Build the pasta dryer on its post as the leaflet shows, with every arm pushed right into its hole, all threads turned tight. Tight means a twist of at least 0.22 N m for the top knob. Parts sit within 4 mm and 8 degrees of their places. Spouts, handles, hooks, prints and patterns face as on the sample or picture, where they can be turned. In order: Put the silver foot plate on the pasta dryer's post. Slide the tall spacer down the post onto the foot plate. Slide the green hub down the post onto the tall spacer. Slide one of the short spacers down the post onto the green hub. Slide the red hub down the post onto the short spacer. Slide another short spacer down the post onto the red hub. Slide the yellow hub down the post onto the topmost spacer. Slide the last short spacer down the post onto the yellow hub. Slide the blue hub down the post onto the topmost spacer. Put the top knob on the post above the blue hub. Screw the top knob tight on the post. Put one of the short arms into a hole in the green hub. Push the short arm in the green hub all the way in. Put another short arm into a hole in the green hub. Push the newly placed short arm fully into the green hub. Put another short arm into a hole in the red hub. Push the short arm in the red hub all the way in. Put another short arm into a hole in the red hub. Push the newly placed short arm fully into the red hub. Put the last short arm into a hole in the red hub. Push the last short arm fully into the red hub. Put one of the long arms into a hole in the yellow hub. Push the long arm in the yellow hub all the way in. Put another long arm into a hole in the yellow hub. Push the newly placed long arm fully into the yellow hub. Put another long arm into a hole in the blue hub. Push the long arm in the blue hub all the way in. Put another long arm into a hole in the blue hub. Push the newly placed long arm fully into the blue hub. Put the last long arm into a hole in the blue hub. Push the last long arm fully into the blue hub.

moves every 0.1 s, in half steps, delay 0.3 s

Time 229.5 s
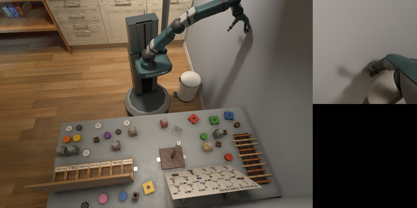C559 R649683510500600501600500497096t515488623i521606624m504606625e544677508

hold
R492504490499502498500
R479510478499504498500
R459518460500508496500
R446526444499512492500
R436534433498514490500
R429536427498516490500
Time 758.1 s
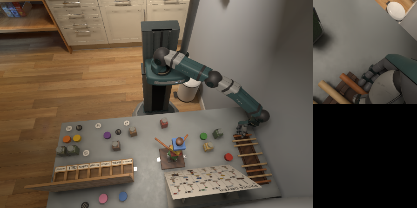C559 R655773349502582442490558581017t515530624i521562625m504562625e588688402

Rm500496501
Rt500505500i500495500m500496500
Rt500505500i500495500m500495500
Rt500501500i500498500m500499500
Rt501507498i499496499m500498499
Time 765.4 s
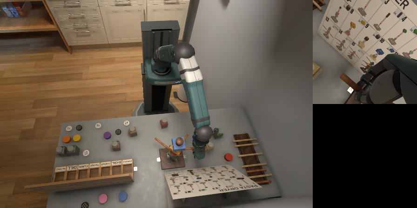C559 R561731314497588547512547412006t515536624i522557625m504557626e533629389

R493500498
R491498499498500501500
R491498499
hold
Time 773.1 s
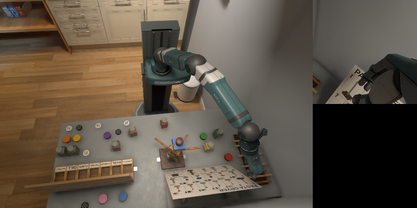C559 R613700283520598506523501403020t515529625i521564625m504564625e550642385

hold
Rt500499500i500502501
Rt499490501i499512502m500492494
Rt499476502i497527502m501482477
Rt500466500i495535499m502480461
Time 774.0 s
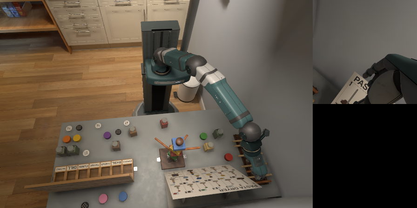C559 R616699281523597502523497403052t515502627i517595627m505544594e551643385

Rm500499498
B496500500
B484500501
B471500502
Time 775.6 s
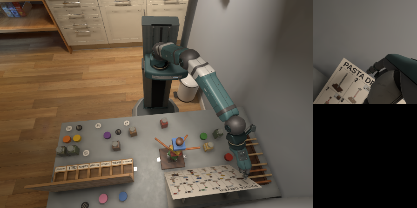C559 R601698286523597500516496401071t515488623i515606624m506544575e544643394

R497502499 B500500435
B500500431
R498498501 B500500426
B500500422
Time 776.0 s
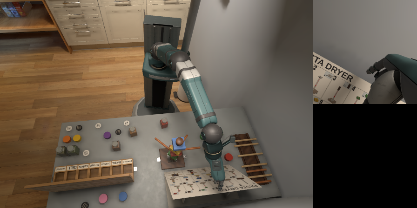C559 R568699274522597496499496400071t515488623i515606624m506544575e532643391

R497498499 B500500419
B500500416
R498500501 B500500414
B500500412
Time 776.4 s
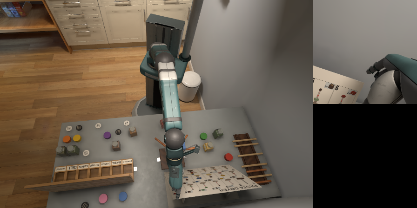C559 R524698267521597492478496403071t515488623i515606624m506544575e514643389

B500500411
B500500410
B500500410
B500500411
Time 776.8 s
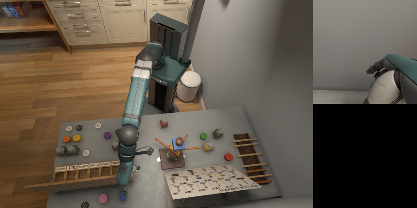C559 R473699271518597487454496411071t515488623i515606624m506544575e493643391

B500500411
B500500414
B500500416
B500500420
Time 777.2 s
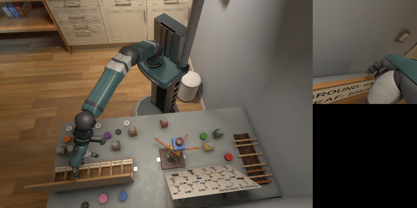C559 R422699287514597483433496426071t515488623i515606624m506544575e472643399

B500500423
B500500427
B500500432
B500500437
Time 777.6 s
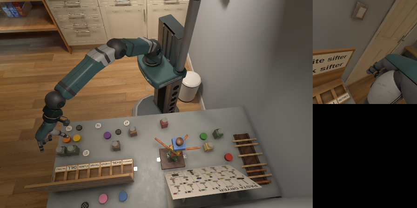C559 R381699314510597480418496443071t515488623i515606624m506544575e456643410

R502500499 B500500443
B500500448
B500500455
B500500461
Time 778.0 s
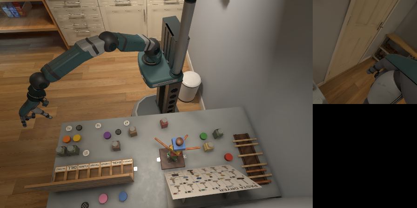C559 R353698342506597478408496460071t515488623i515606624m506544575e444643423

B500500468
R500500500 B500500474
B500500482
R502500499 B500500489
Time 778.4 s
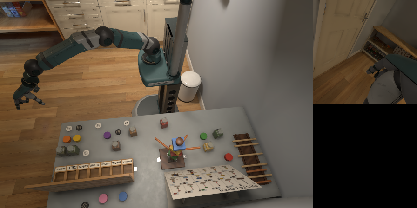C559 R338699363503597478404496472071t515488623i515606624m506544575e438643433

R501498497 B498500496
R501498497 B490500499
B477500501
B462500500
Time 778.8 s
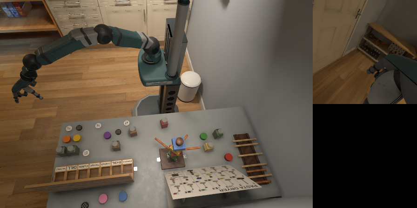C559 R333699371502597477403496476071t515488623i515606624m506544575e436643437

B450500500
B441500500
B437500500
B436500500
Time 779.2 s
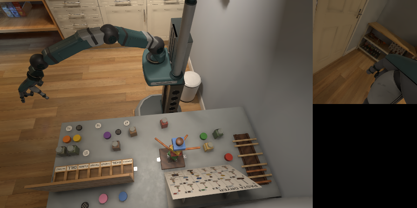C559 R343699372502597477403497476071t515488623i515606624m506544575e444643438

B441500500
B449500500
B461500500
B475500500
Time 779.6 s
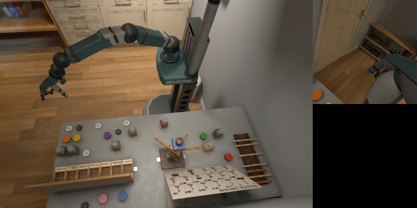C559 R366698375502597477403496476071t515488623i515606624m506544575e469643441

hold
B499500504
B501500510
B500500518
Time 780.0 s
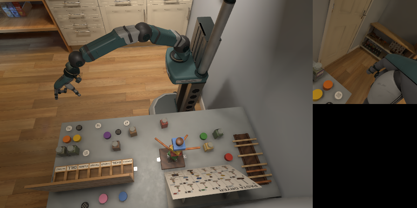C559 R383698377502597477403496476071t515488623i515606624m506544575e486643443

B500500525
R502500499 B500500532
R499502498 B500500539
B500500545
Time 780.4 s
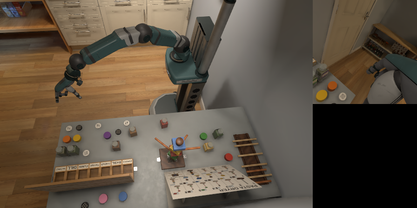C559 R387698371503597477404496473071t515488623i515606624m506544575e487643441

B500500551
B500500557
R500500500 B500500563
R502500499 B500500568
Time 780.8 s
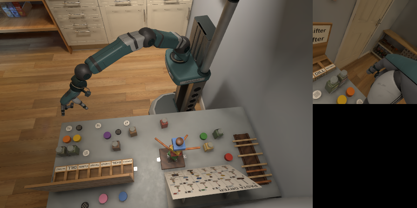C559 R401698351505597478408496462071t515488623i515606624m506544575e492643433

B500500572
R502500499500500500500 B500500576
B500500579
B500500583
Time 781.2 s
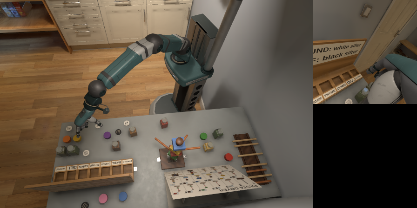C559 R427699323509597479416497446071t515488623i515606624m506544575e501643421

B500500585
B500500587
B500500589
B500500590
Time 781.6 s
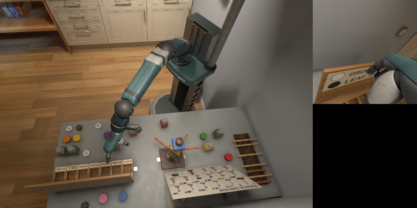C559 R466699296514597482431497428071t515488623i515606624m506544575e516643408

B500500590
B500500590
B500500589
B500500588
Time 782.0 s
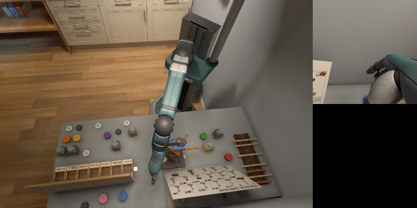C559 R516699278518597486451497413071t515488623i515606624m506544575e535643399

B500500585
B500500582
B500500579
B500500576
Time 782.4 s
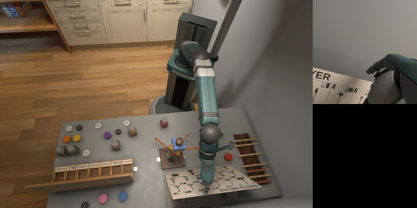C559 R562699272521597490471497404071t515488623i515606624m506544575e556643394

B500500571
B500500567
R498498501 B500500561
B500500556
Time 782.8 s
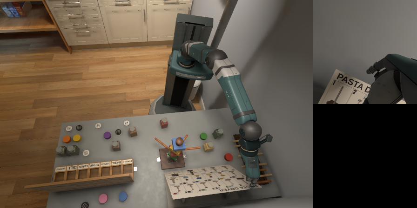C559 R614699278522597496496497400071t515488623i515606624m506544575e576643395

B500500550
R500500500 B500500544
R499500498 B500500537
B500500531
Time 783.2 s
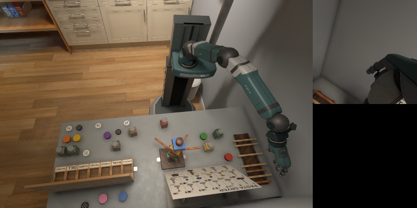C559 R647698290523597500514497401071t515488623i515606624m506544575e591643399

B500500523
R498500501 B500500516
R496500500 B500500509
B503500504
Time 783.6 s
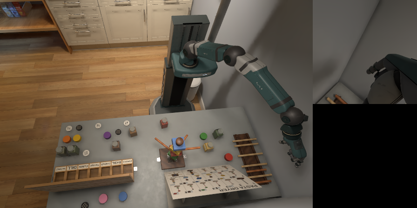C559 R665698299523597502523497403071t515488623i515606624m506544575e600643402

B514500500
B527500499
B534500499
B527500499
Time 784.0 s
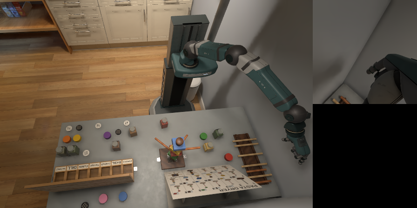C559 R670698301522597502526496403071t515488623i515606624m506544575e602643403

hold
hold
hold
hold
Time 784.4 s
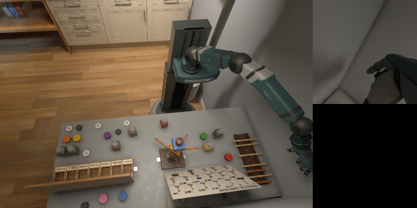C559 R671699288522597503525497403071t515488623i515606624m506544575e603643392

hold
R500500500
hold
hold
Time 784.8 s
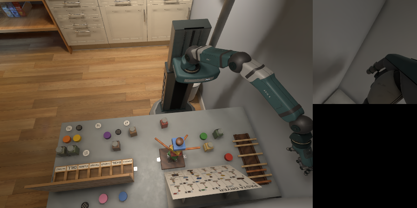C559 R671699290522597503526497403071t515488623i515606624m506544575e603643392

hold
hold
R498520501t500504501i500498501
R497544499t500516501i500489501
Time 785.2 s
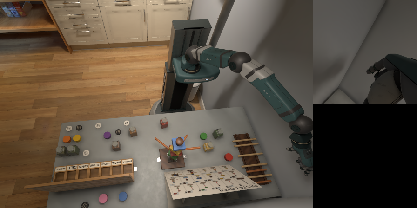C559 R671699290523597502526497403071t515488623i515606624m506544575e603643391

R497572497
R494588496500502500500t500513500i500487500
R492604497t500512500i500487500
R492608497t500514500i500486500
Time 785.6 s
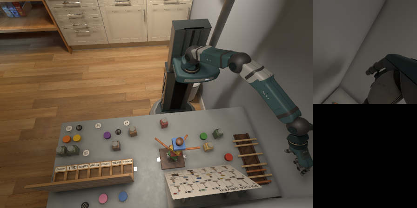C559 R671704290522597502525496403058t516497625i515598625m506544575e603644391

R495612498t500514500i500487500
R495612498t500512500i500488500
R492612497t500509500i500488500
R492610497500502500500t500508500i500489500
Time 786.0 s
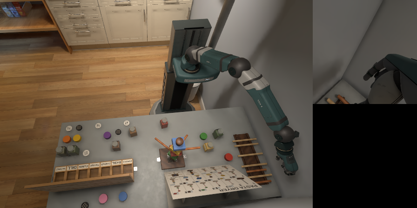C559 R670725289522597502525497403034t516513624i515582625m506544575e605649388

R492602497t500508500i500490500
R493592498t500503499i500496499m500500499
R495572498t500503500i500497500m500500499
R497550497t500503499i500496499
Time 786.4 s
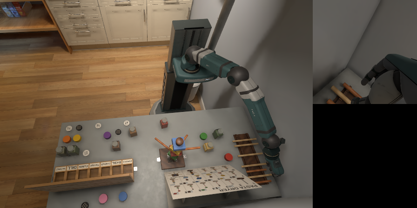C559 R669748288522597503524497403016t515525625i516568625m506543575e606659384

R497526499t500510498i501490498m500500497
Rt500501500i500499500m500500501
Rt500506499i500495499m500500499
Rt500499501i500502501m500500502
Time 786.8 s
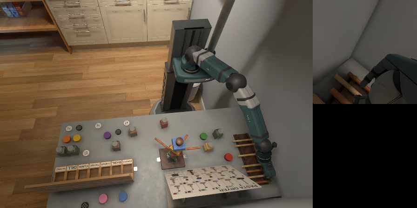C559 R668762288522597502524497403008t516529624i516563625m506543574e608669381

R500500500t499498501i499503501
R505506507497494503500t499496501i499505501
R508512514496490506500
R509518518494486507500t500498500
R506522517495486508500
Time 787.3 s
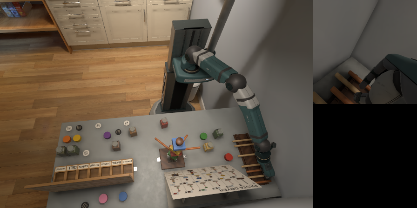C559 R668762288522597502524497403003t515533624i516560625m506543574e608669381

R502528512496490506500
R495530504497494503500
R489528498
R487524494500500500500
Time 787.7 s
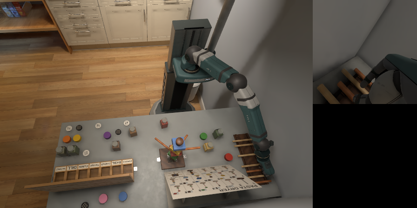C559 R669766291517598500532494406008t515530624i515563625m506544574e609670382

R490514497500502500500
hold
hold
R500500500
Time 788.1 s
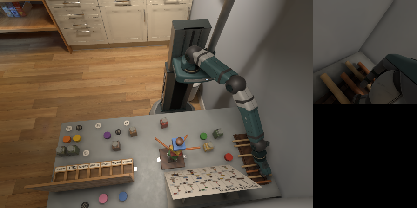C559 R667771291516599499534494406008t515530624i515563625m506544574e609673381

Rt500505500i500497500
hold
Ri500496500
Rt500499500i500496500
Rt500499500i500496500
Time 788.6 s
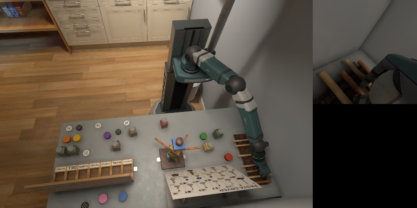C559 R667772291516599499534494406007t515531624i515562625m506544574e609673380

Ri500496500
Rt500504499i500498499
Rt501512497i501492497m500500498
Rt502519494i503486494m500500497
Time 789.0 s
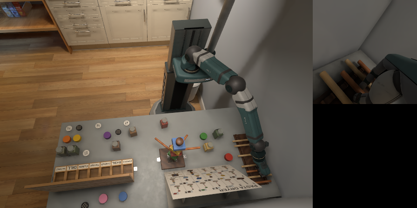C559 R667772291516599499534494406004t515532625i516558625m506544574e609673381

Rt502518494i503484494m500500497
Rt501518494i503484493m500500497
Rm500500497
Rm500500497
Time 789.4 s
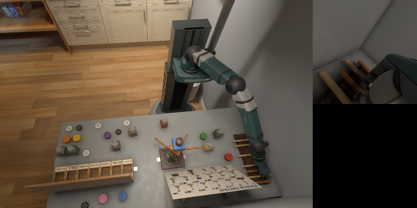C559 R667772291516599499534494406001t515534624i516557625m506544573e609673380

Rm500500497
hold
R500498500m500500497
R500490500
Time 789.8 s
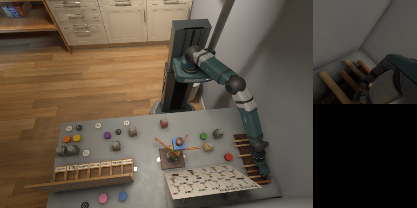C559 R667772291516599499534494406000t516535624i517556625m506544568e609673380

R500480500m500500497
R500474500
R500474500
R500476500t504517494i502485494m500501498
R500478500
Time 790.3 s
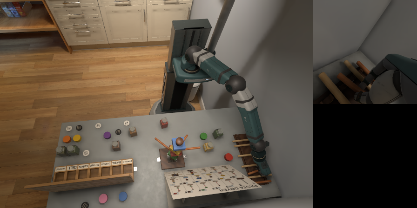C559 R667770291516599499534494406000t514535624i517556625m507544565e608672381

R500486500
hold
hold
R482488503503508497500t506517494
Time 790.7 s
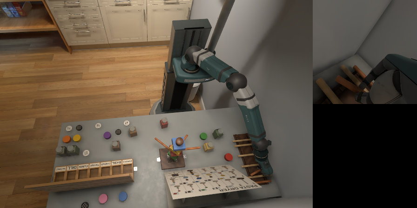C559 R667765291516599499534494406000t513535624i516556625m507545563e608668381

R464474507508516493500
R453466507510520492500
R452468508510520492500
R445466508512524491500
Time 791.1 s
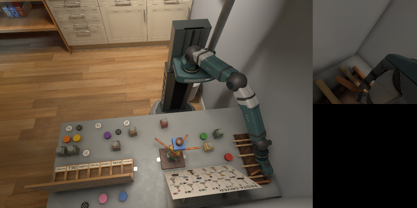C559 R666764291516599500532494406000t513535624i516556625m507545563e607666382

R437458509513528489500
R430452512515532488500
R425452512515532488500
R425452512515534488500
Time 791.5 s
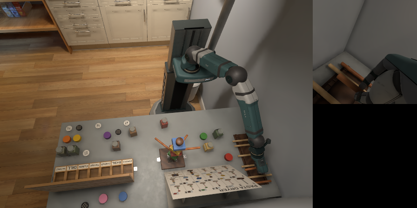C559 R656757293523597503517499402000t515535624i516556625m507545563e602656383

R425452512512534487500
R425452512512534487500
R425454512513534489500
R427454511513534489500
